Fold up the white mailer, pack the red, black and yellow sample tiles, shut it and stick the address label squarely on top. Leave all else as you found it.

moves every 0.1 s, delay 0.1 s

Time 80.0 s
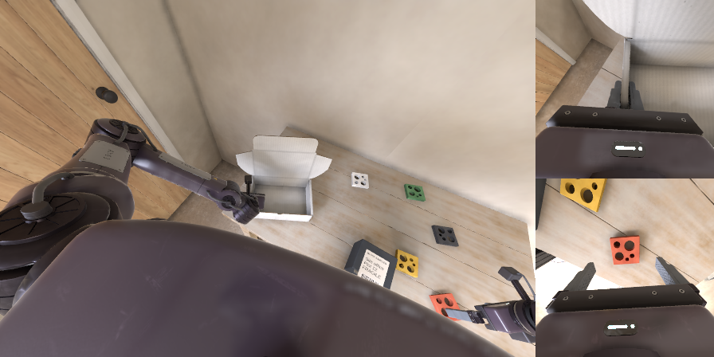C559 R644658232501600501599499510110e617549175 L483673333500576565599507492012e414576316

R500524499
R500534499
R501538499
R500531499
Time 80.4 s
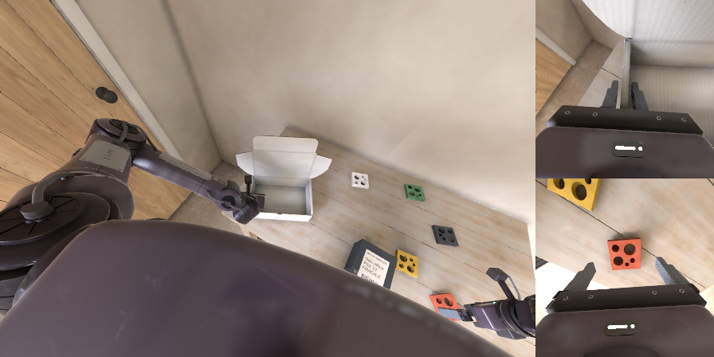C559 R644668232501600500599499510110e620549181 L483673333500576565599508492030e414576316

R499520500500501499460
R499509500500501499460
R498502499500500500460
hold
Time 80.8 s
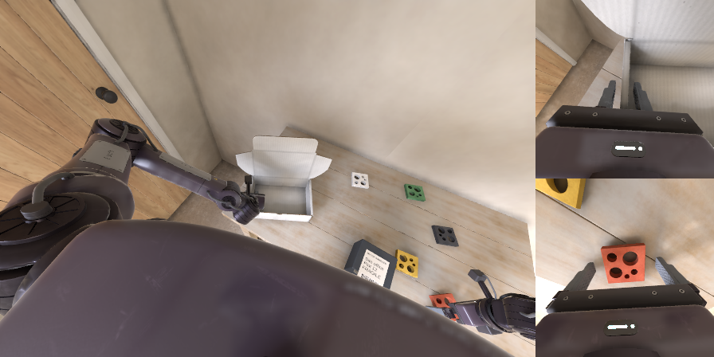C559 R645679231501600500600499509110e623551188 L483673333499576565599508492032e414576316

hold
R499498500500500500460
R499498500500500500460
R499499500500500500460
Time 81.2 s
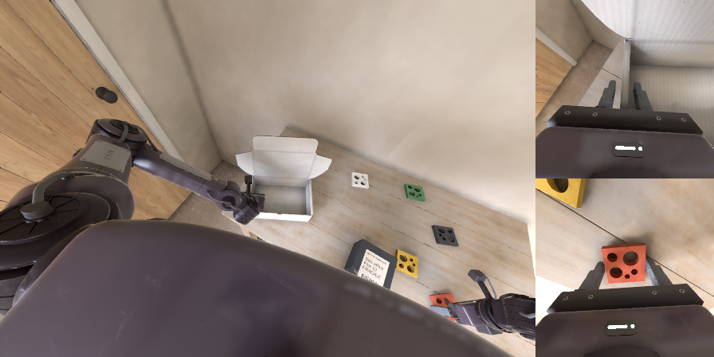C559 R644678232501600500600499510070e623551188 L483673333499576565599508492032e414576316

R499499500500500500460
R499499500500500499460
hold
hold
hold
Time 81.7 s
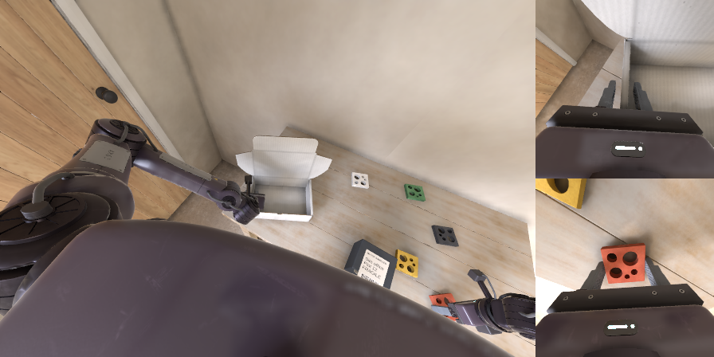C559 R644678232501600500600499510070e623551188 L483673333499576565599508492032e414576316

hold
R499498499 L500501499
R499493499 L500493499
R499485500 L500482498
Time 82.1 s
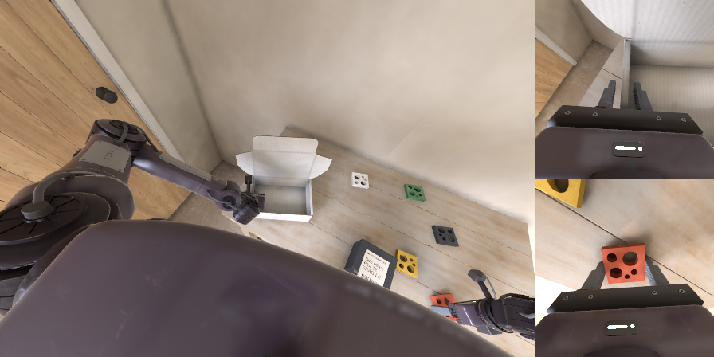C559 R644678231501600500600499510069e623551188 L483672333499576565599508492032e414576315

R499471500 L500465497501501500500
R497460499 L499454497501503499513
R494464501 L497458498502506498500
R491473504 L498467498502510497500
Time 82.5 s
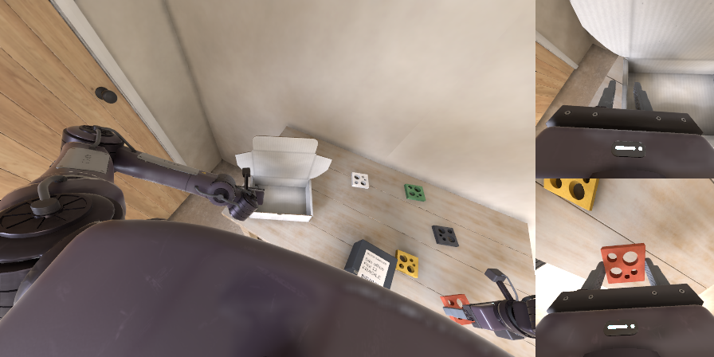C559 R644665232502600500600498510069e619549179 L483657332502575566599508489032e405575310

R490478507 L499471500501512497500e492452509
R489483508500501501500 L499475499501512497500e492452505
R486490509 L497481497501511496500e493459499
R483495510 L496484496501511496500
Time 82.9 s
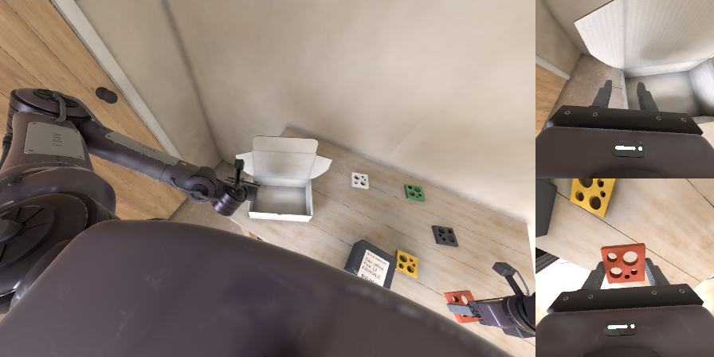C559 R640657235501600500600499509069e617548175 L483645331517573566596503471045e400556312

R482496510 L495484498501511496500e465501466
R483496509 L494483499502511497500e462507458
R483496509500501500500 L494483499503511497500
R479498513 L498480498502514495500
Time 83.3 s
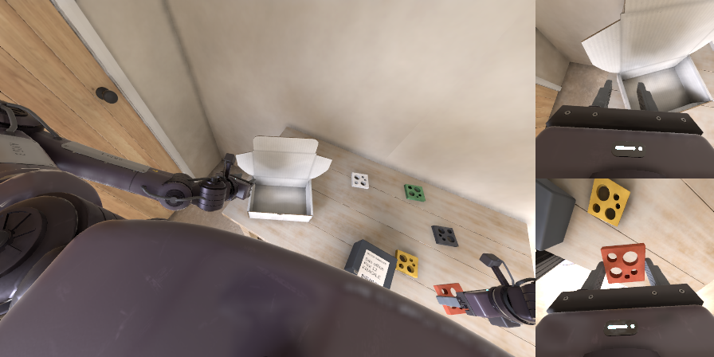C559 R633655239501600500600499509069e618548177 L482638331532571563590499456045e389552300

R473499519500501500500 L498475497502519494500
R468499521 L496471495503521494500e471502426
R462499524500501500500 L495469497503524493500e484498439
R455499530501502500500 L495466502503530492500e492495457
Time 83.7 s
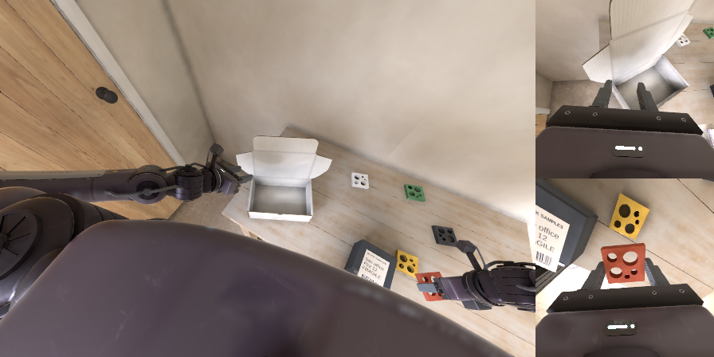C559 R621655248501600500600499507069e621549182 L481626329555565553573494432045e376552273

R451499534 L498467513503533490500e498497487
R450499535500501500500 L502474526503533490500
R449498535500502500500 L506478535503533490500
R449498535500502501500 L508481538503532490500
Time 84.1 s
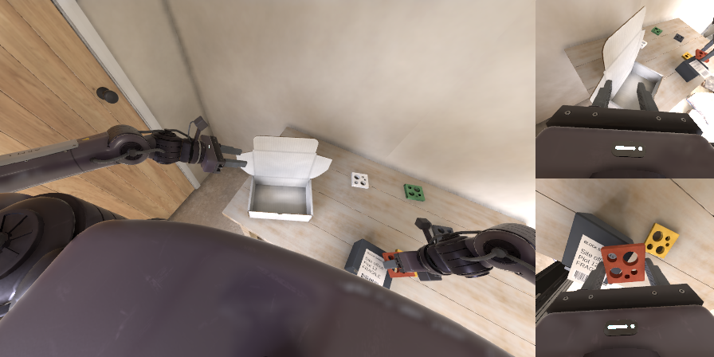C559 R599655263502600501600498505069e628551201 L481614338582553522531491405045e374551267

R450499533500502501500 L506484532503527492500
R450499532500502500500 L504488521502519494500
R450498532500502500500e485509570 L503492510501510496500
R449498532e478508568 L501496501
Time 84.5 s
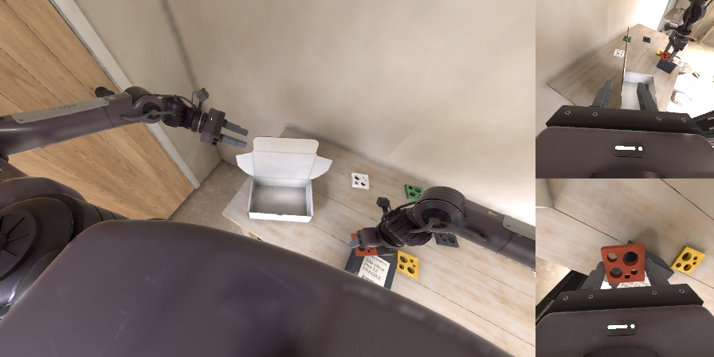C560 R577655277501600500600499502069e628556228 L483608350590543492495493400045e381549288

R450498533501502500500e472508563
R449498533e467507558
R449498534501502501500e461498556
R450499533500502501500e457497551
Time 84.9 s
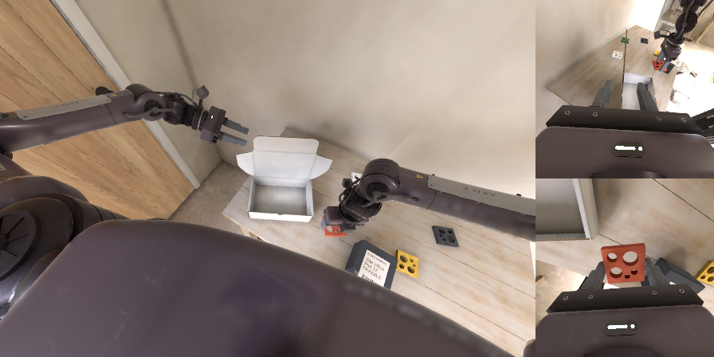C560 R555654293501600500600499499069e616560257 L483607350590543492494493400045e383549290

R451499533500502500500e454503544
R451498533e453505537
R451498532501501501500e451504532
R451498533501502501500
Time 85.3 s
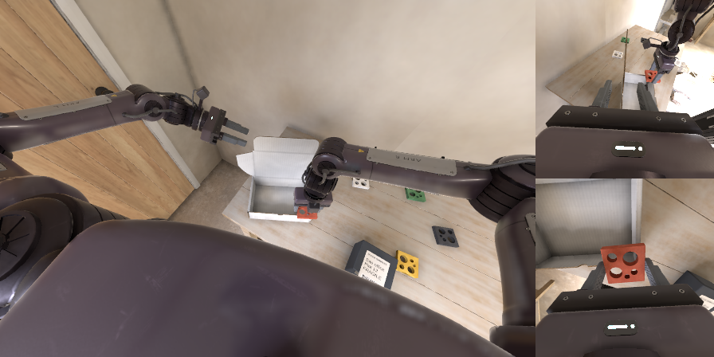C560 R533654308501600500600499496069e597560276 L484608350590543492494493400045e383549289

R454503531
R460510526501501500500
R470522519501501500500
R484537511
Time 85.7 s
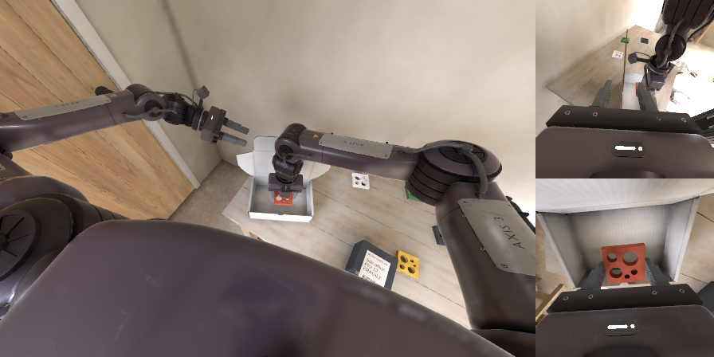C560 R513657321501600500600499494069e575562286 L484607350590543492494493400045e383549289

R495544504
R501542500
R503532499
R502518499
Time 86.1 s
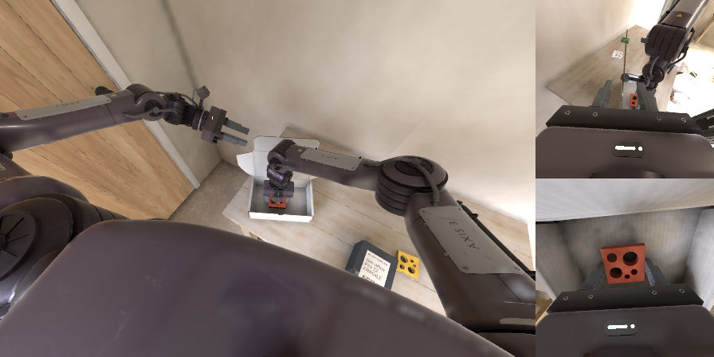C560 R510675323501600500600499493069e565572286 L484607350590543492494493400045e383549289

R501507499
hold
hold
hold
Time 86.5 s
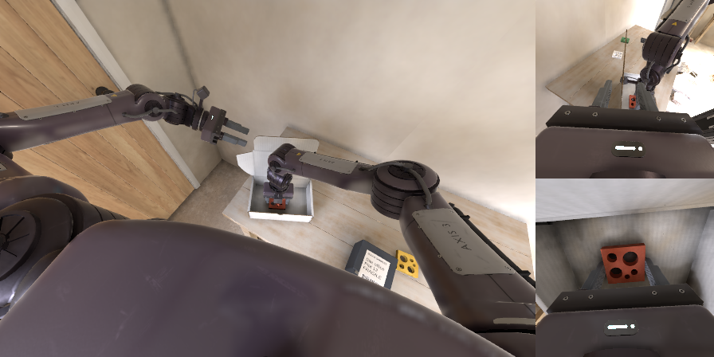C560 R511678324501600501600499494069e563574285 L484607350590543492494493400045e383549290

hold
hold
L500499499
L499500499
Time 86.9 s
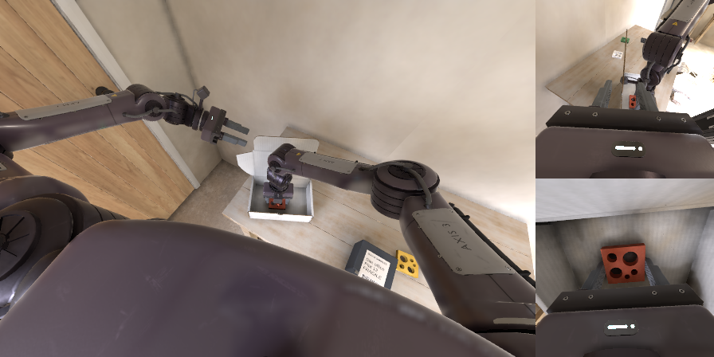C560 R511678324501600501600499494069e563574285 L484607350590543492494493400045e383549290

hold
hold
hold
R501503498500500500516
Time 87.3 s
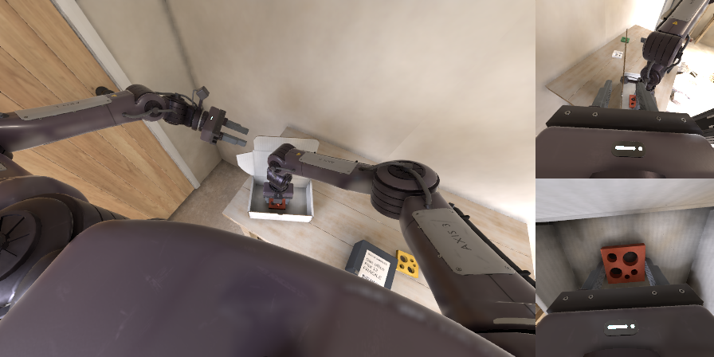C560 R511678324501600501600499494069e563574285 L483608350590543492494493400045e383549290

hold
hold
hold
hold
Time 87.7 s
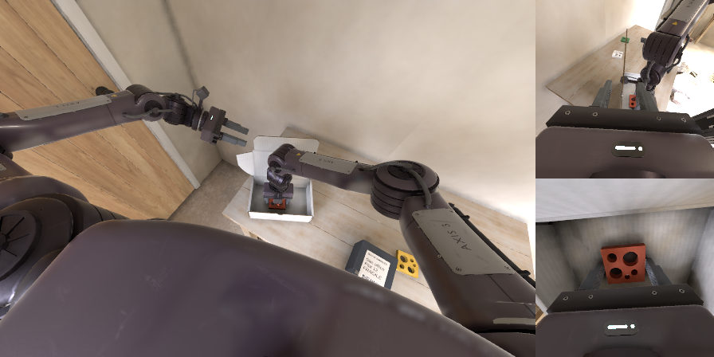C560 R511678324501600501600499494081e563575285 L483608350590543492494493400045e383549290

hold
hold
hold
R501495498
R501485498
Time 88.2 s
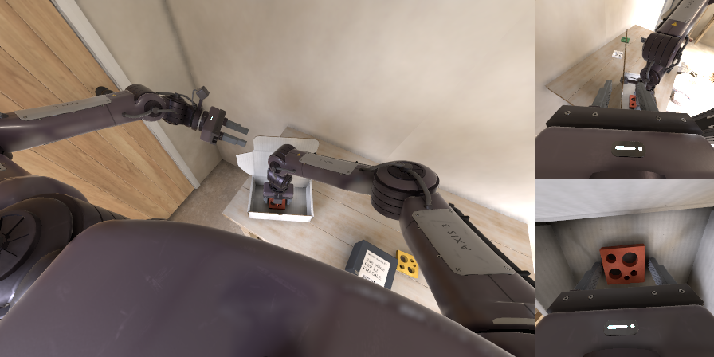C560 R511678324501600501600499494085e563575285 L483608350590543492494493400045e383549289

R502470498
R503456498
R510453497500501500525e517475504
R522460494
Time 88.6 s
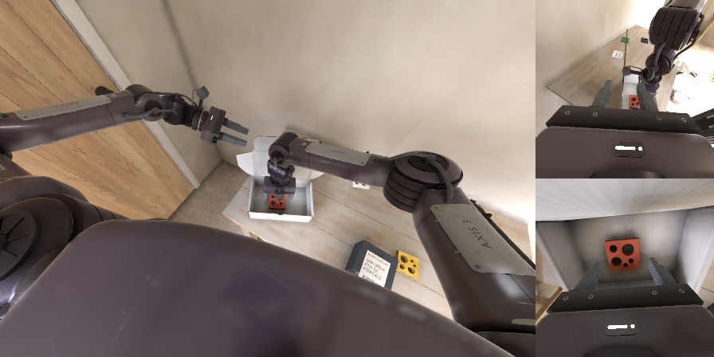C560 R512664323501600501600499493085e568569286 L484608350590543492494493400045e383549289

R537473490
R551487487499501500500
R560496485
R562499485500501501500e548493475
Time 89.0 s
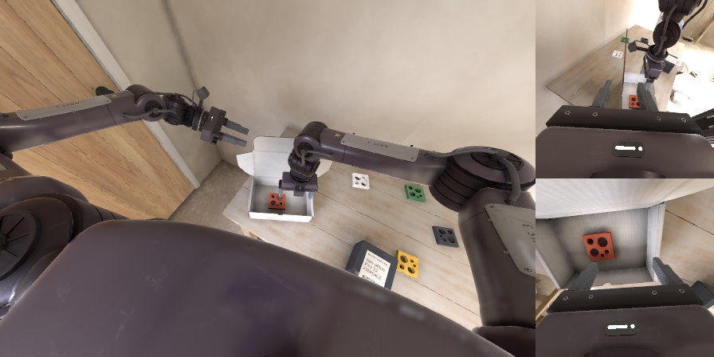C560 R530654319501600500600499492106e585562283 L484608350590543492494493400045e383549289

R562500485500502500500e546491471
R562500484e541494468
R562500484500501500500e538493465
R562500485500501500500
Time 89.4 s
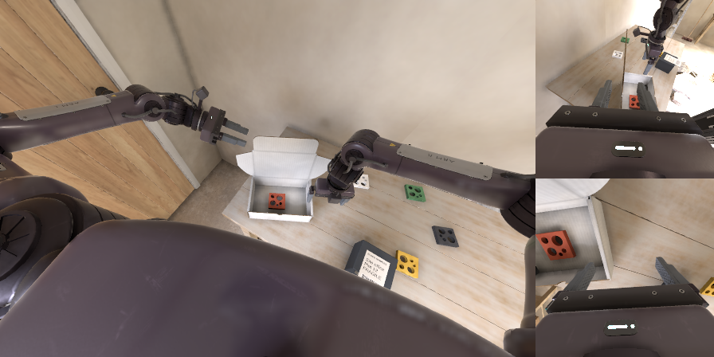C560 R557654313501600501599499490110e606559269 L483608350590543492494493400045e383549289

R562500485500502500500
R563499485
R563499484499501500500
R562500484499502500500e517493466 L500499499
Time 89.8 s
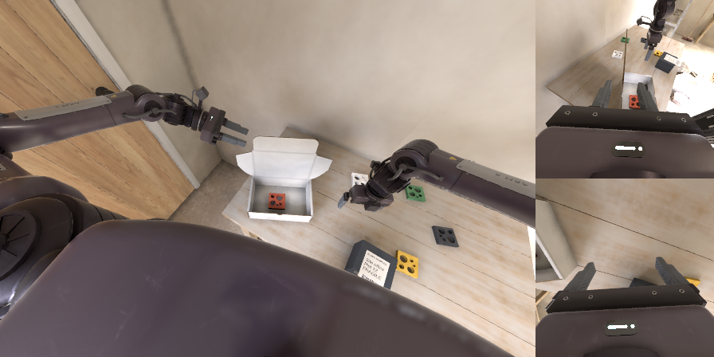C560 R584654307501600500599500488110e620556252 L483608350590543492494493400045e382549289

R561500485e513493470
R562500486500501500500e510493473
R562500485500501500500e508496475
R562499485500502500500e505497480 Le501500503
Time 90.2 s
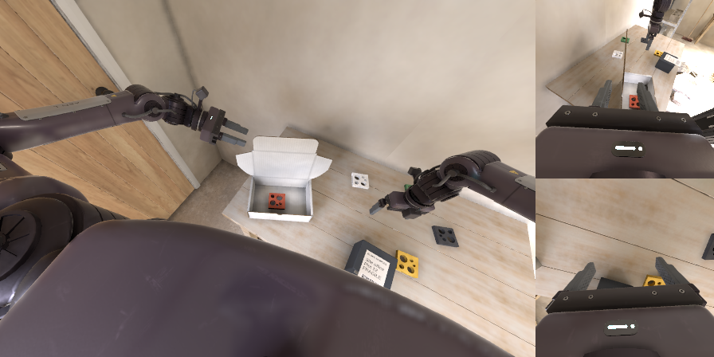C560 R612654301500600500599500486110e626553237 L483607350590543492494493400045e382549290

R562499485e503496486
R562500485500501499500 L500499499501501500500
R561501484500502499500
R561501485
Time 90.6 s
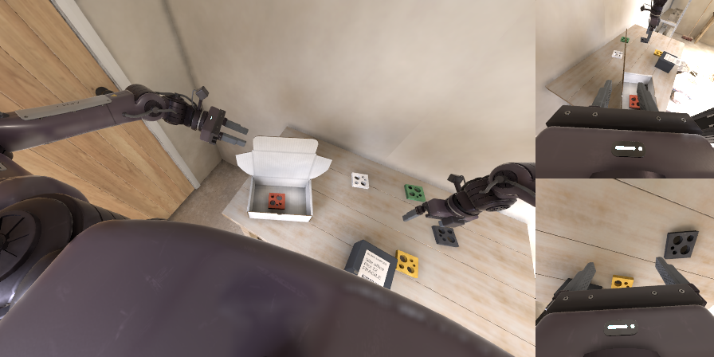C560 R639654294500600500599500484110e628552229 L483608350590543491493494400045e382549290

R559505486500501500500
R555511487500501500500
R545512489
R531509492500501499500
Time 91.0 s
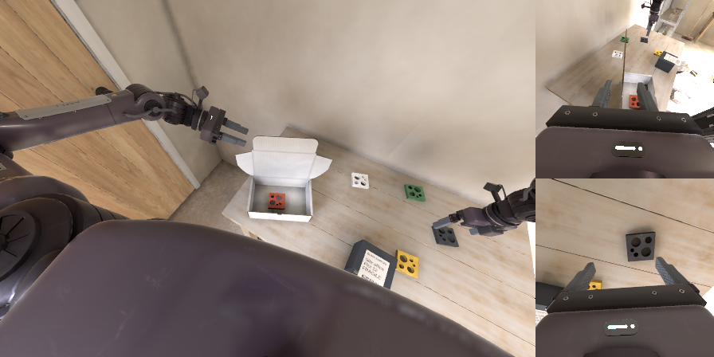C560 R665658288499600500598501482110e627554233 L483608350590543491493494400045e382549290

R517505495
R506501497
hold
hold
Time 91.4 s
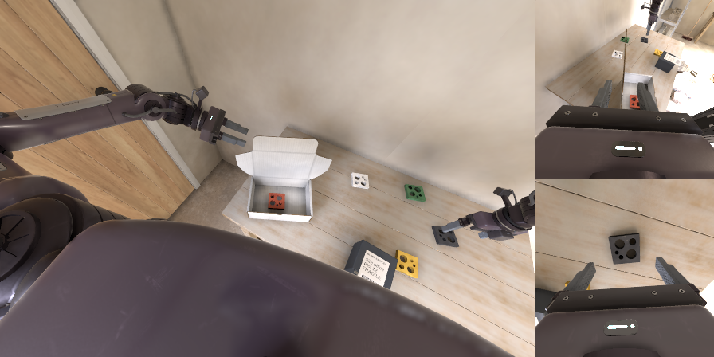C560 R671660287499600500598501481110e625558238 L483608350590543491493494400045e382549290

hold
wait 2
R499500499
hold
R499499498
